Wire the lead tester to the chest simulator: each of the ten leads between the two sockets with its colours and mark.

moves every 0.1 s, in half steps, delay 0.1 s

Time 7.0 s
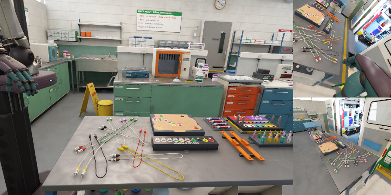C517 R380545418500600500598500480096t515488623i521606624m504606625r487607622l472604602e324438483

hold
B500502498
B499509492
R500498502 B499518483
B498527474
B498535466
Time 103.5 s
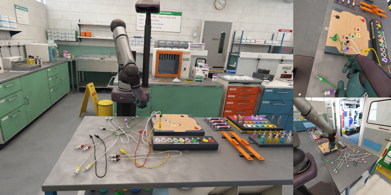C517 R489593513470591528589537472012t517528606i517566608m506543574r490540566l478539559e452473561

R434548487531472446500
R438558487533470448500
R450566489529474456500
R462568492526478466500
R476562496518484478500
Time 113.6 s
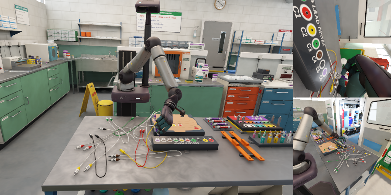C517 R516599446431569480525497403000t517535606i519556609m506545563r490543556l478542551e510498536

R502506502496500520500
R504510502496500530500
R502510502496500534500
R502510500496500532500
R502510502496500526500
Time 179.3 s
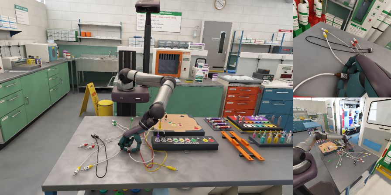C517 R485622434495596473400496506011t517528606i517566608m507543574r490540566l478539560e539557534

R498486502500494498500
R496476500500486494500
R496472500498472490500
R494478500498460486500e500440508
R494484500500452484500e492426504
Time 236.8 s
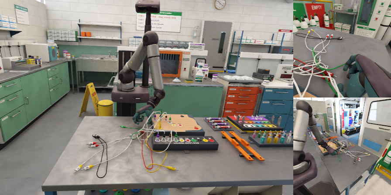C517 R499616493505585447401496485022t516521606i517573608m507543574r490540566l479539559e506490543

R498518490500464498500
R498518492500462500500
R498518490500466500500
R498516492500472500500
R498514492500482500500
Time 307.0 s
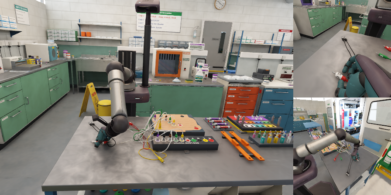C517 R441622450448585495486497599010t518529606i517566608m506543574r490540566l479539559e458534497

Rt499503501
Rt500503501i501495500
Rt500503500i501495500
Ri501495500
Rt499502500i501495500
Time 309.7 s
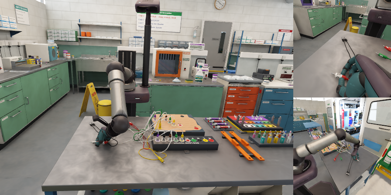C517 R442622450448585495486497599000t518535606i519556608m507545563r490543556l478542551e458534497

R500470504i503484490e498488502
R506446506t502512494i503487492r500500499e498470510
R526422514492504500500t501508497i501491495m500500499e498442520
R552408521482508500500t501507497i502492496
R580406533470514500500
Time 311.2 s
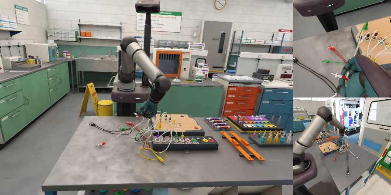C517 R495590470430570487538552577000t517535606i519555609m507545563r490543555l478542550e475500516

R588492527502574500500t501508496i502491495
R578494523506574496500t501510495i502490493
R572496519508574492500t501512494i502488492
R564496517508574490500t502513493i502487491
R560496517508574486500t502515492i502485490
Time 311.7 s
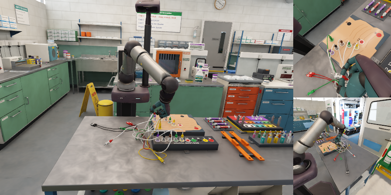C517 R515589477435570529574550545000t517535606i520555609m507545563r490543555l478542550e481505513

R556496519508572484500t502516491i502484489
R552498519506572482500
R550498519502572480500
R548498519500572478500
R548498521498572478500
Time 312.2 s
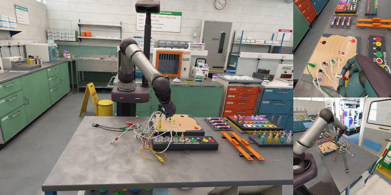C517 R529588482470574560593538499000t517535606i519555609m507545563r490543555l478542550e475502514

R546500521496572478500
R548502523494572480500
R546502525492570480500
R548504525490568482500
R546504525488566484500
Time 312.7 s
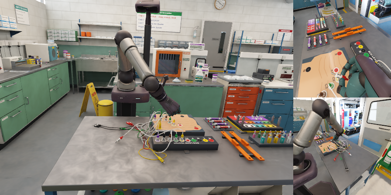C517 R543589488518577561582522448000t517535606i519555609m507545563r490543555l478542550e466492523

R544506525488560486500
R542506523486554488500
R538506522488548492500t502513494i502487492
R536508522490542494500t501508496i501491495m500500499
R530508520492534496500i501492495
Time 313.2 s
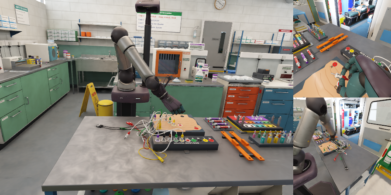C517 R554590492547579540554510416000t517535606i519555609m507545563r490543555l478542550e459488529

R526506516492528496500
R528504516492524496500
R530506516492524496500
R534508516492524496500
R536510518492522496500
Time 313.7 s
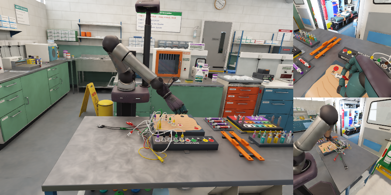C517 R562593495557579523533503406000t516535606i519555609m507545562r490543555l478542550e449502515

R538510518494516498500
R536512518496510500500
R520508510494506510500
R498504502492502522500e544460523
R482494494489500540500
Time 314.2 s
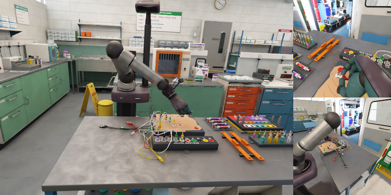C517 R568595497555582514525500403000t516535606i519555609m507545562r490543555l478542550e457505512

R474492492487500554500e575416569
R478488494485500564500t501509496i502490494m500500501e583434561
R478492494483502570500t502511495i503489493e582466537
R482496496483500574500t502512494i503487492
R482500498483500576500t502514493i503486491
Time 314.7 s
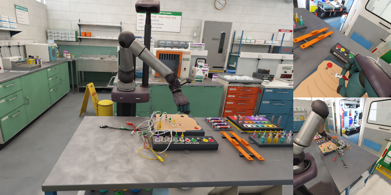C517 R562594495516599503525499403000t516535606i518555609m507545563r490543555l478542550e471492523

R482502498483500576500t502515492i503485490
R482506498483500574500t502516491i503484489
R482510498483500574500i503484489
R482514496483502572500
R484516496485502564500
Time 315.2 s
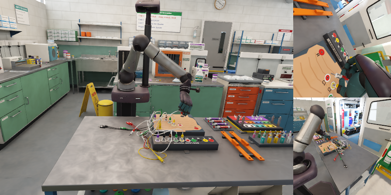C517 R557596493460591489526500403000t516535606i519555609m507545563r490543555l478542550e491496524

R486520496487500556500
R488522498489500544500t502515492i503485490
R492522500490500532500t502510495i502489493m500500499
R496516502494500520500t501507496i501492495
R498508502
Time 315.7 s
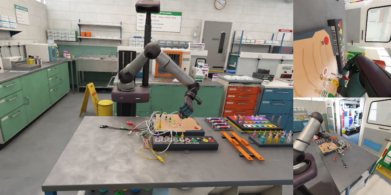C517 R553599492430569482525500403000t516535606i519555609m507545562r490543555l478542550e509507525

hold
hold
hold
hold
hold
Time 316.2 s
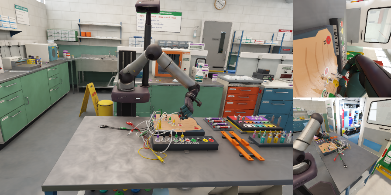C517 R553600492428567481525500403000t516535606i519555609m507545562r490543555l478542550e511508525

hold
hold
hold
hold
hold
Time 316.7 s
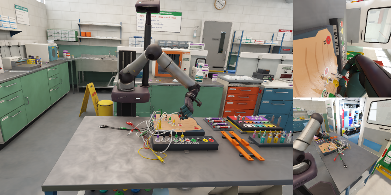C517 R553600492428567481525500403000t516535606i519555609m507545562r490543555l478542550e511508525

hold
hold
hold
hold
hold
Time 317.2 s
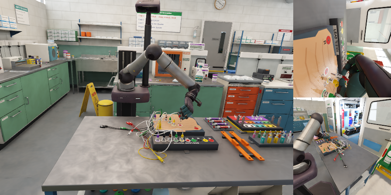C517 R553600492428567481525500403000t516535606i519555609m507545562r490543555l478542550e511508525

hold
hold
hold
hold
hold
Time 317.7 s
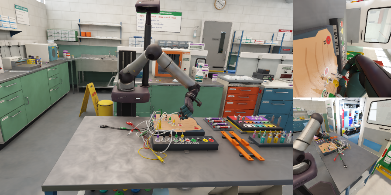C517 R553600492428567481525500403000t516535606i519555609m507545562r490543555l478542550e511508525

hold
hold
hold
hold
hold
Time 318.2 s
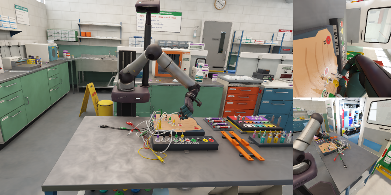C517 R553600492428567481525500403000t516535606i519555609m507545562r490543555l478542550e511508525

R500502500498500508500
R500506498494500516500
R502510498492500524500
R502510500492500528500
R504510500492500526500
R502508498492500522500
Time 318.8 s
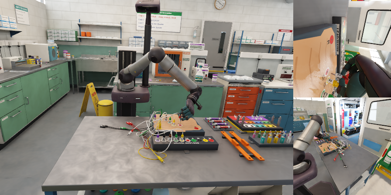C517 R553601492421557479525499403000t516535606i519555609m507545562r490543555l478542550e517513526

R500508500
R498508500
R498508502
R498510502
R498508502
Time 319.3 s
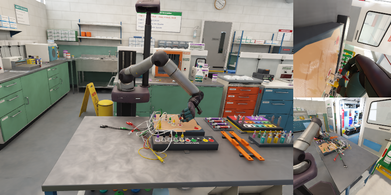C517 R554603491415548477525498403000t516535606i519555609m507545562r490543555l478542550e522518527

R498506502
R498504502
hold
hold
hold
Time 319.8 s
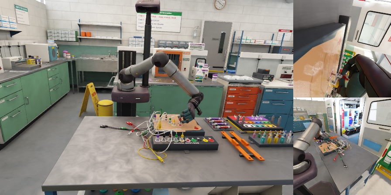C517 R554605491416548477525498403000t516535606i519555609m507545562r490543555l478542550e522519527

R500502504t501511495i502489493m500500501
R502506504t501512494i503488492
R502508506
R500510508t502514493i500485490
R498512506502500496500t504517491i504483488
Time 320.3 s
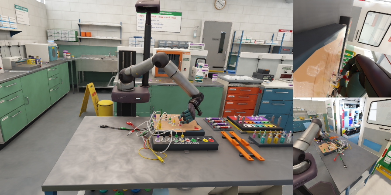C517 R554606491415548477525498403000t515535606i518556609m507545563r490543555l478542550e523520527

R498514504502500492500t504519489i504481486
R496516504504500490500t505521487i505478483
R496518506504500490500t505523485i505477481
R498520506i506476480
R498520506t506523485
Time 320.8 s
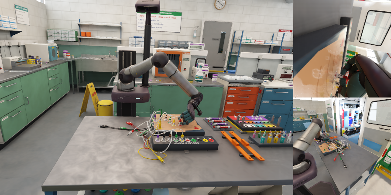C517 R554608492419554478525498403000t514536606i519556609m507545563r490543555l478542550e521520526

R498516504
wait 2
R498508502t507520488i505479484m500500499
R498502500t506516491i504482488
R498496500t505512494i503486491
R498492500t505509496i502489493
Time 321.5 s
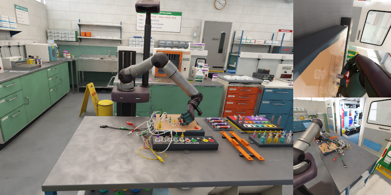C517 R554608491419554478525498403000t514536605i518556609m507545562r490543555l478542550e521520526

R498492500t504507497i502491495
Rt503506497i502493495
Rt501504498i501495497m500500501
Rm500500502r500500501l500500501
hold
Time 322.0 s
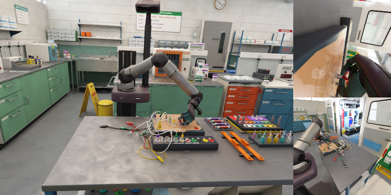C517 R554608491419554478525499403001t517535606i519555609m507545562r490543555l478542550e521519526

Rt500503499i500497498
R500494502t500501499i500499499m500500499
R504488504t500499500i500501500r500500499l500500499
R514472506t500497500i500503500
R522454508500500496500t500495500i500505500
R506434506504506480500t500493500i499510499m500499505r500500503l501498503
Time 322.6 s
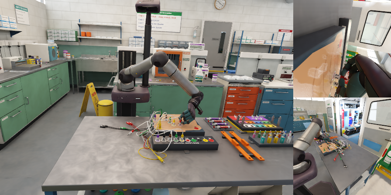C517 R556606491419554478525499403002t517533606i518557609m507545563r490543556l478542551e521518526

R478426498507510460500t500496500i499508499m500499506r500499504l501498506
R444440491511516442500i499505499m500500506r500498507l501499504
R424466487511518432500t501501500m500500506l501498503
R416484487509522428500m500500505r500500503l501499504
R416492487505526428500m500499504r500500502
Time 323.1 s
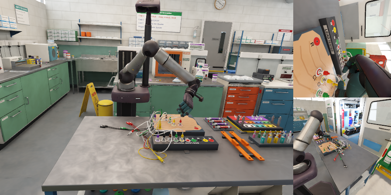C517 R551594491438578488517499401012t517528606i517566608m507544570r490541562l478540555e503502525

R420494489503532430500r500500502
R420496489499536432500
R422498489495544438500r500500502l500500501
R422498491491550444500r500499501
R426500491489558454500
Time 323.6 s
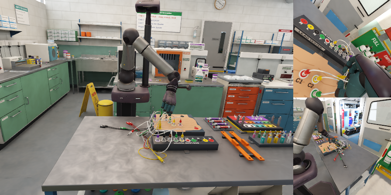C517 R535594487486599500491498400011t517528606i517566608m507543574r490541565l479539559e474487530

R428500493490566464500e468486522
R436502493490572474500
R440502493490574482500
R446500493492576490500
R450500495494576496500
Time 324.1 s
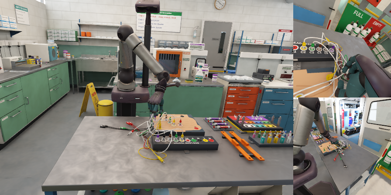C517 R521594485511599491443500418011t517528606i517566608m507543574r490540566l479539560e468483535

R454502495498576500500
R456502495502576500500
R458502495504576502500
R460502495506576502500
R460504495506576502500
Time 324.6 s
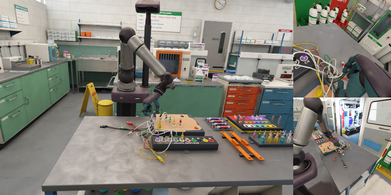C517 R510595482506599485406500465011t517528606i517566608m507543574r490540566l479539560e471487530

R460504495508576500500
R460504493508576500500
R458504493510576498500
R458506493510576496500
R456508493510576496500
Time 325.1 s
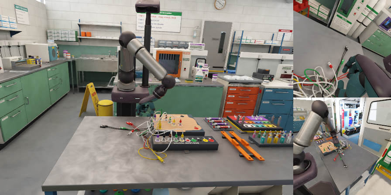C517 R500596480497600491404500529011t517528606i517566608m507543574r490540566l479539560e471494521

R456512493510574494500
R452516493508572494500
R454522493506564494500
R458526495504552494500
R470534496504536494500
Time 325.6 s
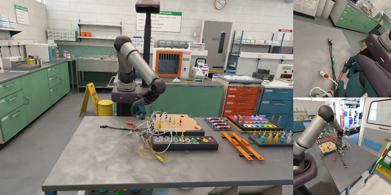C517 R492599478498600498431500573011t517528606i517566608m507543574r490540566l479539560e465499516

R480536498502520496500
R488528500
R494512502500502500500
hold
hold
